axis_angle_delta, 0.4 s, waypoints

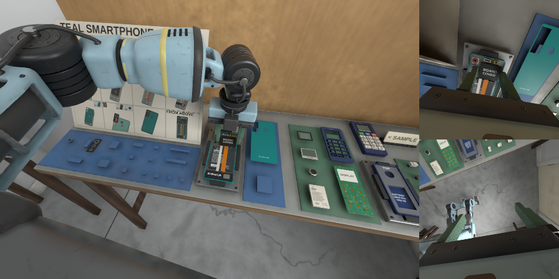R 286 -408 286, 0 0 -100, 0 -100 0, 110. L 543 60 34, 1 2 -100, 11 -99 -2, 49. Base. Head 16 50. Camera 215 21 415, 62 18 -77, 28 -96 0

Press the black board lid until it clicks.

left position: 0.0 0.0 0.3
base: 0.0 0.0 0.0
